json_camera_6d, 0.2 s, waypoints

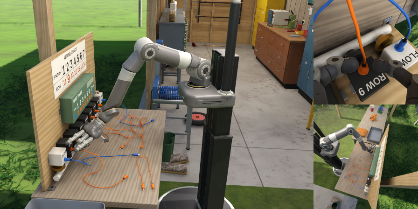R -431 246 1697, -63 77 -14, -3 -21 -98, 23, tips 0 -24 158, 30 124 157, 0 22 160, -30 124 158. Base. Camera 1005, 3 -93 -38
{"arm": {"position": [-0.431, 0.246, 1.697], "rotation": [0.778, 0.607, -0.160, -0.035, -0.212, -0.977], "gripper": 0.023, "thumb": [0.000, -0.024, 0.158], "index": [0.030, 0.124, 0.157], "middle": [0.000, 0.022, 0.160], "ring": [-0.030, 0.124, 0.158]}, "base": [0.000, 0.000, 0.000]}

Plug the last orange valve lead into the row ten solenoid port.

{"arm": {"position": [-0.425, 0.234, 1.699], "rotation": [0.780, 0.603, -0.170, -0.047, -0.214, -0.976], "gripper": 0.022, "thumb": [0.000, -0.024, 0.158], "index": [0.030, 0.124, 0.157], "middle": [0.000, 0.021, 0.161], "ring": [-0.030, 0.125, 0.157]}, "base": [0.000, 0.000, 0.000]}
